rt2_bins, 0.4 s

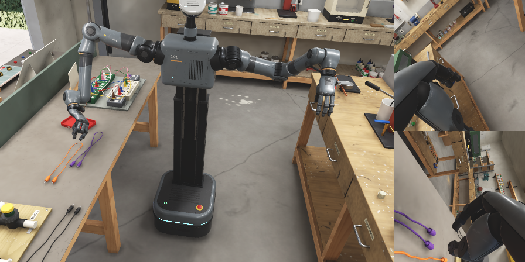R 445 -491 108, 69 -10 -72, 35 91 21, 9, tips 17 28 123, 25 64 125, 6 44 75, -13 40 67. L 334 635 358, 0 0 -100, -100 0 0, 96, tips 17 13 122, 29 -106 123, 6 -107 125, -18 -107 121. Base. Camera 1660 230 1057, -82 -9 -56, -14 99 5

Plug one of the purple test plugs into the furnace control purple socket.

0 128 128 128 128 128 128 231 128 128 128 128 128 128 128 128 128 128 128 128 128 128 128 128 128 128 0 128 128 128 128 128 128 128 128 128 128 128 128 190 128 128
